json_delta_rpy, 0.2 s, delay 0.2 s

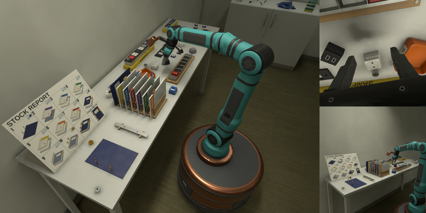R 536 -273 94, 26 -2 -97, 4 100 -1, 64. Camera 184 938 873, 22 -68 -70, -95 -31 1

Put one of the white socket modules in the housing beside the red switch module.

{"arm": {"position": {"x": 3.2, "y": -1.3, "z": -0.9}, "rotation": {"roll": -0.3, "pitch": -0.3, "yaw": 0.2}}}
